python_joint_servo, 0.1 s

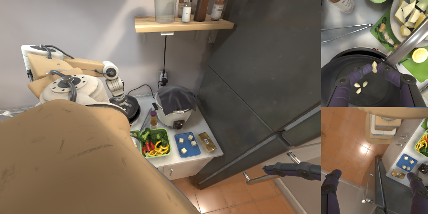R joints 156 8 -113 114 -46 54 115, 260 -83 473, 0 0 -100, 0 100 0, 126, tips 0 -74 146, 0 74 147. L joints 87 108 -113 112 -66 -8 113, 135 567 148, -1 -1 -100, -93 -36 1, 7, tips 0 12 146, 0 -11 147. Torso joints 694. Base. Head 54 47. Camera 59 68 704, 40 55 -73, 81 -58 0
right.servo_j([2.721, 0.132, -1.975, 1.990, -0.798, 0.936, 2.006])
right.gripper.move(0.126)
right.move_thumb(0.000, -0.074, 0.146)
right.move_index(0.000, 0.074, 0.147)
left.servo_j([1.513, 1.882, -1.968, 1.949, -1.145, -0.141, 1.968])
left.gripper.move(0.007)
left.move_thumb(0.000, 0.012, 0.146)
left.move_index(0.000, -0.011, 0.147)
torso.move(0.694)
base.move(0.000, 0.000, 0.000)
head.move(0.950, 0.819)

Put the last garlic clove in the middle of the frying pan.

right.servo_j([2.722, 0.133, -1.975, 1.989, -0.798, 0.939, 2.005])
left.servo_j([1.564, 1.893, -1.996, 1.809, -1.149, -0.098, 1.996])
left.gripper.move(0.000)
left.move_thumb(0.000, 0.009, 0.145)
left.move_index(0.000, -0.006, 0.145)
head.move(0.949, 0.818)
